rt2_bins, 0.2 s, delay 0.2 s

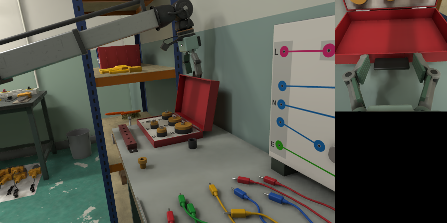R 999 -54 217, 16 -1 -99, 1 100 -1, 76. Camera 611 -871 310, 30 92 -26, 94 -33 -8

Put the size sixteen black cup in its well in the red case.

0 125 123 132 128 128 128 52
